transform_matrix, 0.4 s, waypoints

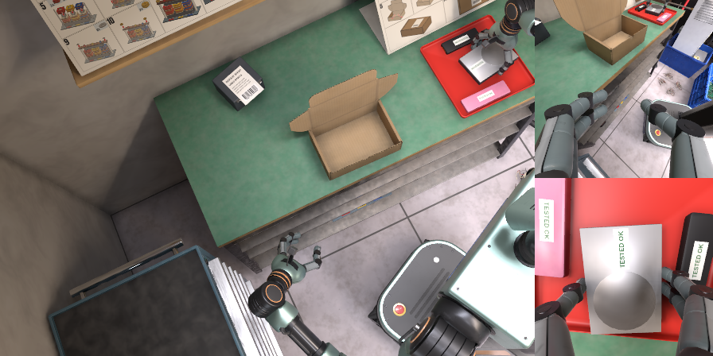R 392 -608 843, 6 20 -98, 95 -30 0, 96, tips 0 -57 146, 12 56 147, -12 56 146. L 459 207 977, 13 -75 -64, -98 -17 0, 46, tips 0 32 145, 12 -30 147, -12 -31 147. Base. Camera 209 355 2571, 27 -14 -95, -77 -62 -13
right matrix: 0.295 0.953 0.065 0.392 0.932 -0.302 0.198 -0.608 0.209 0.002 -0.978 0.843; gripper: 0.096; thumb: 0.000 -0.057 0.146; index: 0.012 0.056 0.147; middle: -0.012 0.056 0.146
left matrix: 0.114 -0.985 0.130 0.459 -0.633 -0.173 -0.754 0.207 0.765 0.004 -0.644 0.977; gripper: 0.046; thumb: 0.000 0.032 0.145; index: 0.012 -0.030 0.147; middle: -0.012 -0.031 0.147
base: 0.000 0.000 0.000

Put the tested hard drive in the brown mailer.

right matrix: 0.297 0.953 0.061 0.393 0.931 -0.303 0.202 -0.600 0.211 -0.003 -0.977 0.920; gripper: 0.081; thumb: 0.000 -0.038 0.146; index: 0.012 0.040 0.147; middle: -0.012 0.039 0.147
left matrix: 0.113 -0.985 0.132 0.459 -0.628 -0.174 -0.758 0.206 0.770 0.003 -0.638 0.977; index: 0.012 -0.031 0.147
